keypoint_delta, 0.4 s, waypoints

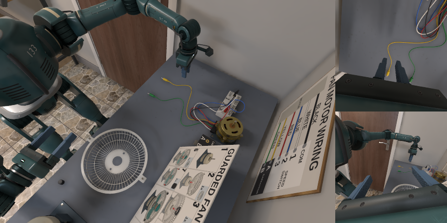R -308 501 213, 43 7 90, 83 -41 -36, 110. L 104 581 556, 7 100 0, -47 4 -88, 25. Base. Camera 687, 3 86 51, 100 -4 0

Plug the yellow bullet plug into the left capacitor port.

R500500500 L468550511400481550406484547
